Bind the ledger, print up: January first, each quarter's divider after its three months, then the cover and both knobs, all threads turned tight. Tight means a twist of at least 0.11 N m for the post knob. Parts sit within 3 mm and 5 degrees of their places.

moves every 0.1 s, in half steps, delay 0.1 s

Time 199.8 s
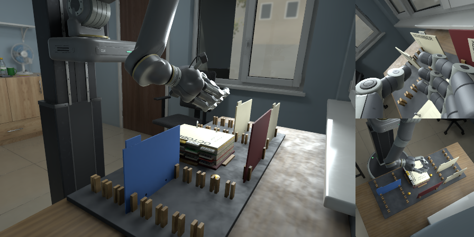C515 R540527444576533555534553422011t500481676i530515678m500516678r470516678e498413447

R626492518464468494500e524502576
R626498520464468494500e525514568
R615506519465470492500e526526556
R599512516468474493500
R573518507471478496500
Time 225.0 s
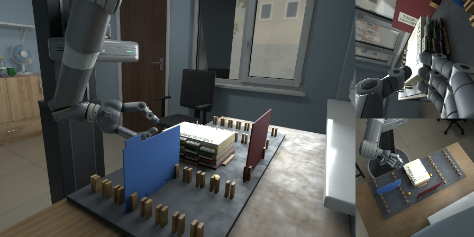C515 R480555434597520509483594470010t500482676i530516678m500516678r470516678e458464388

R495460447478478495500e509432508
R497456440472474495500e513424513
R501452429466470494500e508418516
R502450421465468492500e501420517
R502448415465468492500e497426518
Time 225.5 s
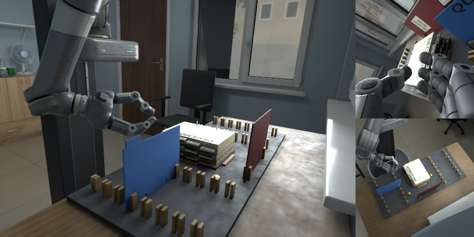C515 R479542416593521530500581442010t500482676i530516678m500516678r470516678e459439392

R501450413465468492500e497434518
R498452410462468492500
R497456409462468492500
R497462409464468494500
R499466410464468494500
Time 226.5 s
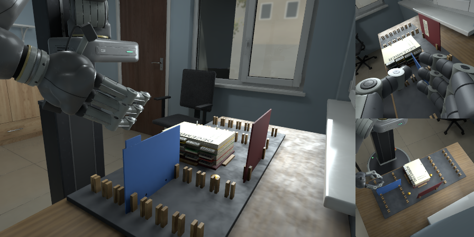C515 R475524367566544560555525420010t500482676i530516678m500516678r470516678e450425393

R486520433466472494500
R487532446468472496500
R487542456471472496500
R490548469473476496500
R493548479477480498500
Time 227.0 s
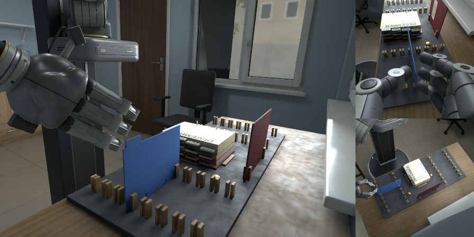C515 R471534353552559561576501435010t500482676i530516678m500516678r470516678e447434388

R498538491483486498500
R503532500489492499500e514512501
R510530512494496499500e519508505
R519530523e522504508
R521530529e525504508
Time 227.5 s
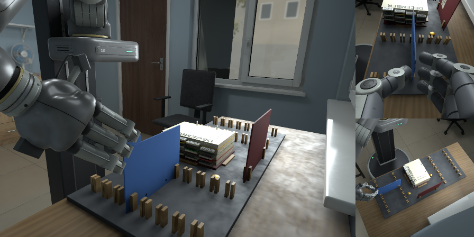C515 R473543353548564560581494442010t500482676i530516678m500516678r470516678e449437388

R523530531
R519526526
R515518518
R508508509
hold
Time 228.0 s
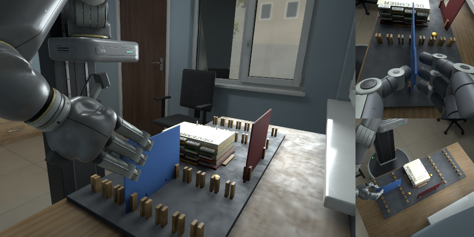C515 R478550359548564560581494442010t500482676i530516678m500516678r470516678e455439390

hold
hold
R501502502t500504500i500497500m500495500r500497500
Rt500505500i500496500r500496500
R501502502t500505500m500494500r500496500
Rt500505500i500496500m500494500r500496500
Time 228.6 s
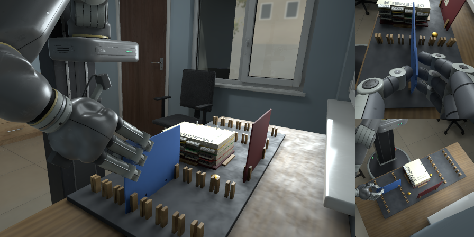C515 R478550360548564560581494441003t500486676i530513678m500512678r470513678e455439390

Rt500505500i500496500r500496500
Rt500499500i500496500m500499499r500496500
R499500498t500502499i500501500m500497499r500501500
R499498498t500512495i500496498m500492497r500496498
R499490498t500523489i500491496m500487495r500491496
R500476500t500528484i500486494m500483493r500486494
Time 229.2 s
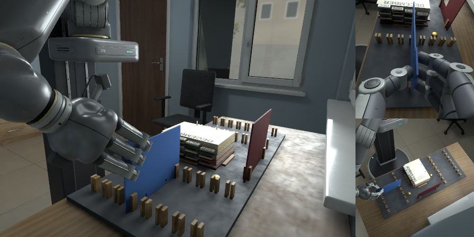C515 R478550360548564560581494441000t500487676i530511678m500510679r470510678e455439390

R500458500m500483492
R500446500i500486494m500482492
R500452503502500499500t500526485
R502464506503502500500
R503476513508508501500
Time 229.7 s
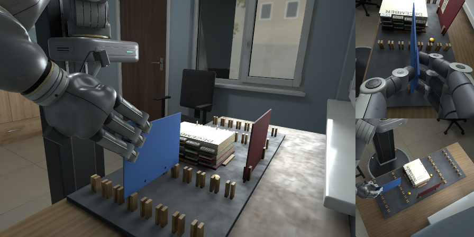C515 R478538360549564560580494441000t500490675i530510678m500509679r470509677e454429393

R505484525514512501500e508492506
R507488536521518503500
R511490548525524505500
R514492561531530506500
R515492571536532506500
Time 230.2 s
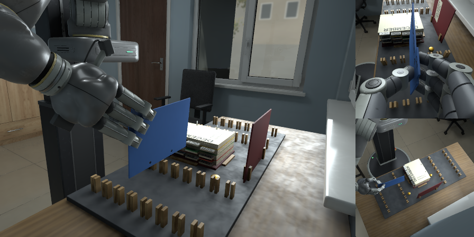C515 R480534369557555561569508428000t500490675i530510678m500509679r470509677e457425395

R517494577536534506500
R518496581536534506500e521492513
R516500585539534507500
R519504586539534507500
R518508584538534508500
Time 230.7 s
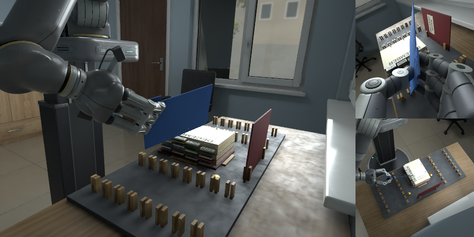C515 R485533392574539555540540418000t500490675i530510678m500509679r470509677e462423399

R518510584536532506500e522510508
R518512584536532506500e526520507
R519516583539534507500
R518520581539534507500
R517524580538532508500
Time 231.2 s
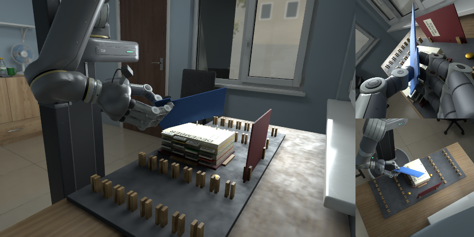C515 R491536415588527540511570430000t500490675i530510678m500509679r470509677e468428400

R517526577538532508500
R516524575536534506500e522554495
R512520571533534509500
R511518564530530509500
R509514552525524508500
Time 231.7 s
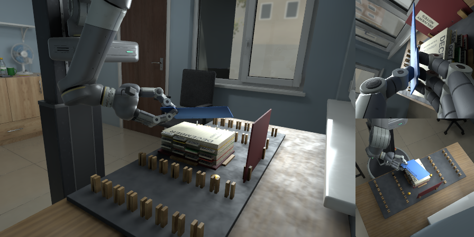C515 R495542433595524521488589455000t500490675i530510678m500509679r470509677e473439400

R506510539519520507500
R505510527514514504500
R501512517510508502500
R499508508
hold
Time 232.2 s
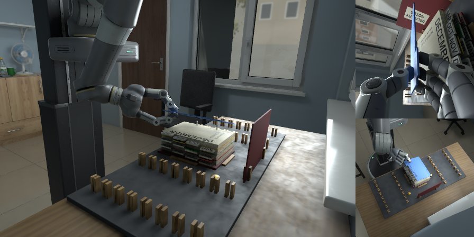C515 R497546443596527508476594475000t500490675i530510678m500509679r470509677e476449400

R500500500500500500500
hold
hold
R502506499499502498500
R502512496500502497500
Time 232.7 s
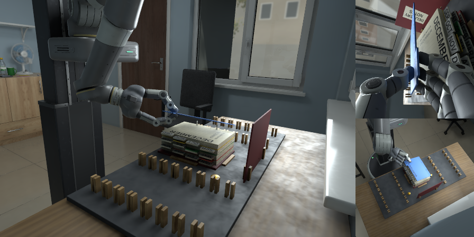C515 R497546443596527508476594475000t500490675i530510678m500509679r470509677e476449400

R502514496
R500512497500502500500
R500510497500502500500
R500508497
R502504499
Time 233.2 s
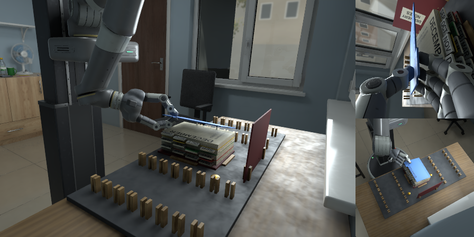C515 R497550442596526507476594475000t500490675i530510678m500509679r470509677e475453398

R503502503497500500500
R499500506
R495500504
R496500498
R497498497498500501500
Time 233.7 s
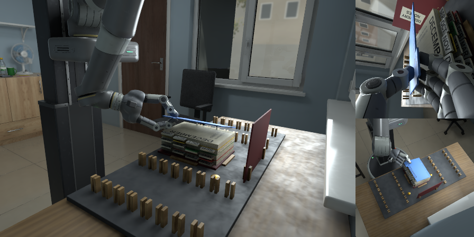C515 R497550443596526506477594474000t500490675i530510678m500509679r470509677e474454398

R502498499495500504500
R501498502495500504500t500525486i500485493r500487494
R501500502494500502500
R501500502494500502500
R501498502497500503500
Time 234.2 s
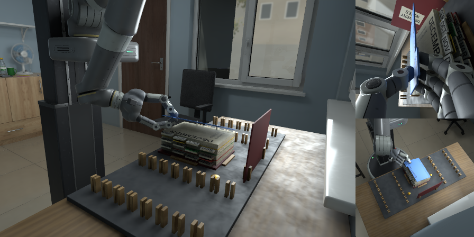C515 R497550442596529505474592470000t500489675i530510678m500509679r470509677e476452399

hold
R500500500
hold
Rt500520490i500489495m500487494r500490496
Rt500507497i500496498m500495498r500497498
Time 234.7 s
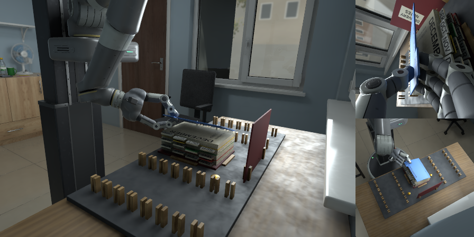C515 R497550443595530505473591470000t500489675i530510678m500509679r470509677e477451400

R500500500t500499500i500501500m500501500r500501500
Rt500498500i500502500m500502500r500502500
Rt500497500i500503500m500503500r500503500
Rt500496500i500504500m500504500r500504500
Rt500495500i500504500m500506499r500505500
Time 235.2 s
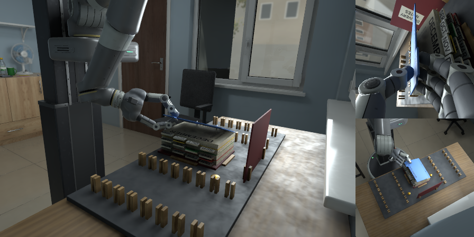C515 R497550443595530505473591470002t500487676i530513678m500512679r470512678e477451400

Ri500503500m500503499r500503500
hold
Rr500501501
hold
hold
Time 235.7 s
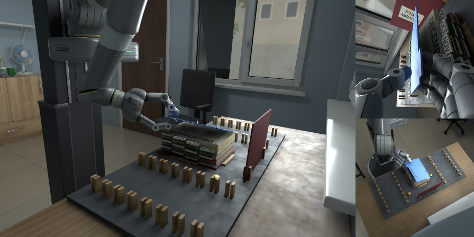C515 R497550443595530505473592470011t500482676i530517678m500516678r470515677e477451400

Rr500501501
R501502502
Rr500502500
Rr500502500
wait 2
R487500500
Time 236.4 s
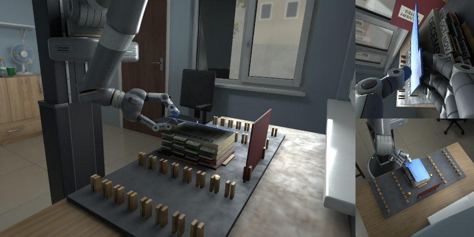C515 R497550443595530505473591470011t500482676i530517678m500516678r470515678e477452400

R472502500r500503501e478516482
R462512501r500501500e464530472
R459522500r500499500e455538467
R463526499e461542472
R469524500
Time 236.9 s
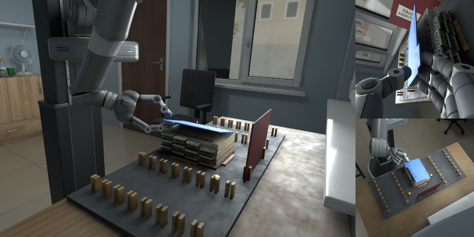C515 R489554443595529505473592470011t500482676i530517678m500516678r470517678e467460393

R472520497
R474516490
R483508486
R494502484
R505500488i500499500
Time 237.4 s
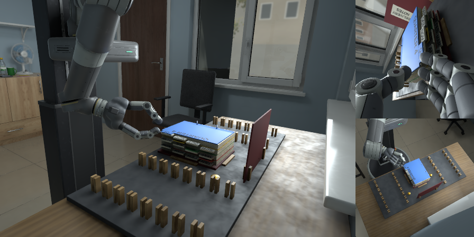C515 R482558441595529505474592470011t500482676i530517678m500516678r470516678e462463391

R510500490
R509500492
R506500495
hold
hold
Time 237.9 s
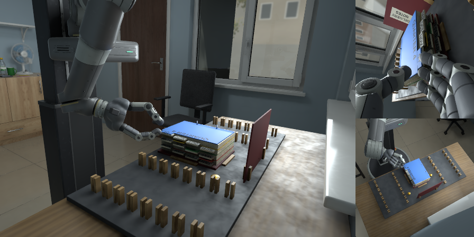C515 R484558438595530505473592470011t500482676i530516678m500516678r470516678e465462392

R497498497
R493496495
R485486489497498500500
R479476481496496498500
R485470476492492499500
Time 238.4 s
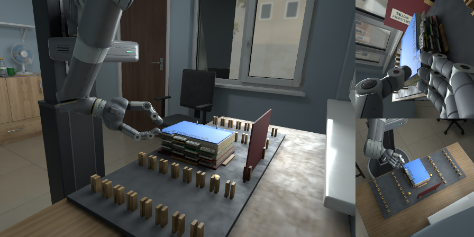C515 R483557437595530506474591469011t500482676i530516678m500516678r470516678e463460391

R498468473486486499500
R514464467479478497500e525436521
R522460461475472495500e533430530
R534460454471468493500e535426536
R548462448467466491500e533430540
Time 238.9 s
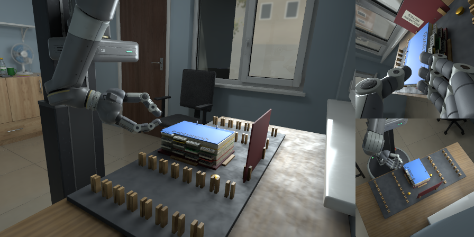C515 R483547429594529517482585451011t500482676i530516678m500516678r470516678e467444395

R556468446467464488500e533442540
R562472443467464488500e528456537
R567476442466464487500e525464534
R569480443466464487500e524476529
R571484444467466488500e520484525
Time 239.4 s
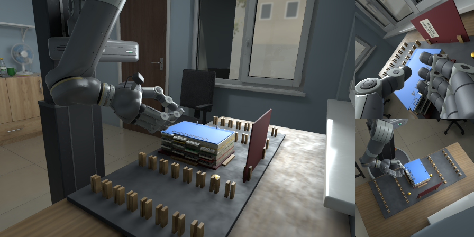C515 R501538413586529542516563424011t500482676i530516678m500516678r470516678e477428407

R573486444467466488500e521492522
R573488444466466487500e521500519
R575492446466466487500e520508515
R573496447467466488500e519514510
R574500449465466490500e518520506
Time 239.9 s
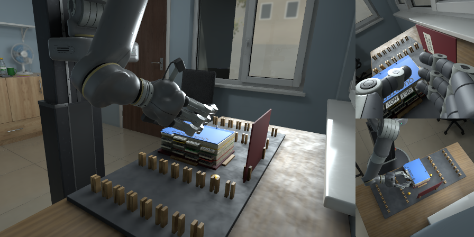C515 R521535397572536559550533420011t500482676i530516678m500516678r470516678e482429411

R571504451465466490500e517526504
R567506455467468488500e515530503
R556508464470472489500e514530501
R545508473475478492500
R536510483482484494500
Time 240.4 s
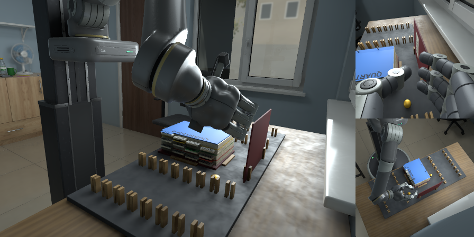C515 R537536386557547567574506433011t500482676i530516678m500516678r470516678e485436411

R528510493486488496500
R522516505490494498500
R522518518496498498500
R523524531
R525526534
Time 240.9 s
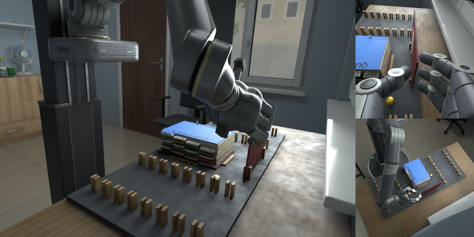C515 R546541387551553568581497441011t500482676i530516678m500516678r470516678e489441413

R521522529
R515516521
R507508512
R503502503
Re505502506
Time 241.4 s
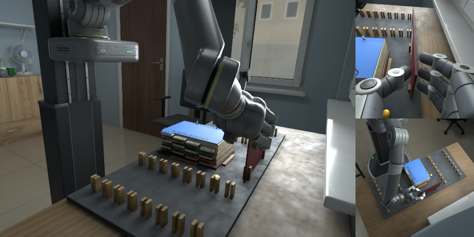C515 R550545393552553567581497441011t500482676i530516678m500516678r470516678e491442415

hold
hold
R491492489
R482482478
R475474466
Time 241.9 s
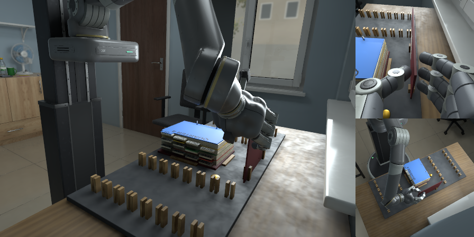C515 R549544391552553567581497441011t500482676i530516678m500516678r470516678e490442415

R470468460
R463470465503500497500
R458472475508498494500
R443476485517494489500
R426476492526492481500
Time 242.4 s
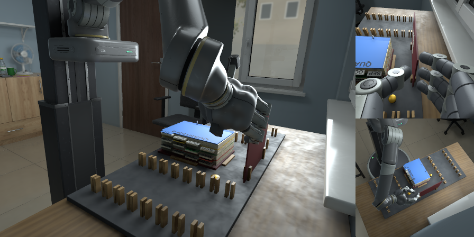C515 R539536383553548570581496442011t500482676i530516678m500516678r470516678e481440406

R402480498532488473500e419536430
R389484504533482468500
R388496509529480466500
R391504510523478465500
R392518514515474462500
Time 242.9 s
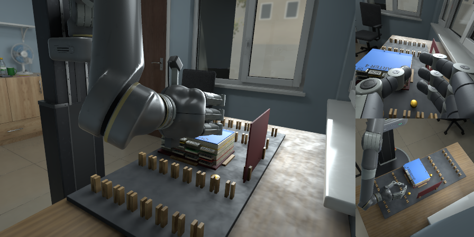C515 R514532384551517584586489450011t500482676i530516678m500516678r470516678e461448391

R395530517507472461500
R401544525498474460500
R409554534490474459500e405562485
R425556544481478461500e423532491
R441550548476486465500
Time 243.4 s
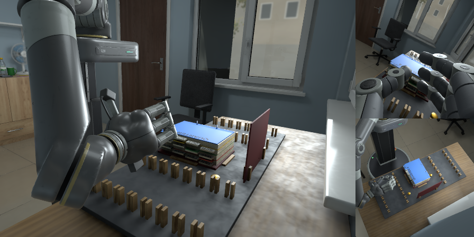C515 R486540390532500595586459471011t500482676i530516678m500516678r470516678e433466381

R462544560474492472500
R475536570472498476500
R487526576472506479500
R498518579473512483500
R506512583472516485500
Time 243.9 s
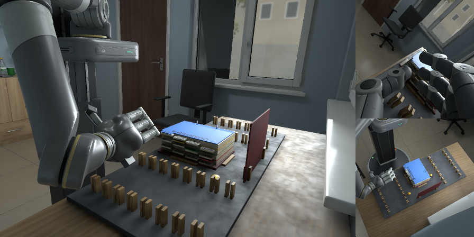C515 R476552409531516594571431488011t500482676i530516678m500516678r470516678e420454381

R516504588472520485500
R521496594471522487500
R525492593473524489500
R528492584477524491500e452456514
R524494566482522494500
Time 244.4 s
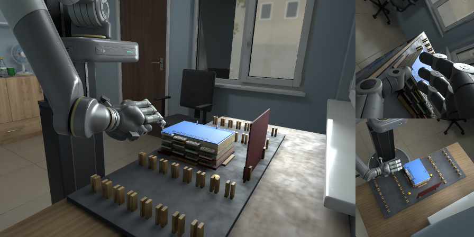C515 R481553431549531581560420494011t500482676i530516678m500516678r470516678e409441383

R521500545487516497500
R520508527493510498500
R519518513496504498500
R513518503
R504510499
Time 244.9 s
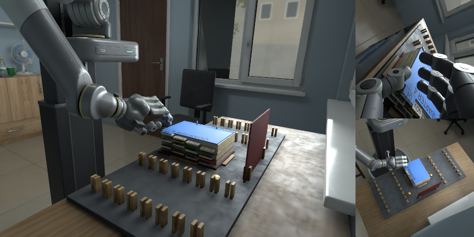C515 R487555442560537571556418496011t500482676i530516678m500516678r470516678e402441384

hold
R500500500
hold
R503500500
R504500499
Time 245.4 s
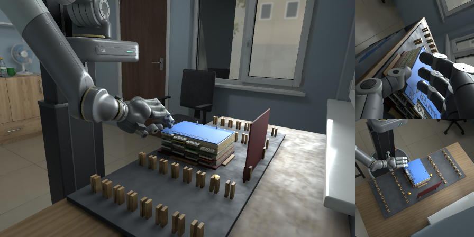C515 R488556442560538571557418496011t500482676i530516678m500516678r470516678e403442384

R506502498
R506502495
R505500496
R504500499
R504500499
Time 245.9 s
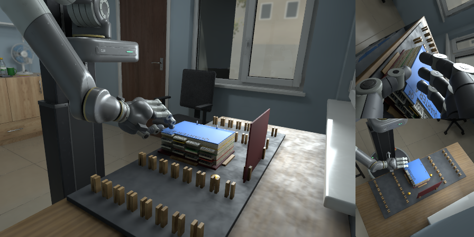C515 R489556441560538571557418496011t500482676i530516678m500516678r470516678e404442383

R503500497
R503500497
hold
hold
R497498503
R495496504
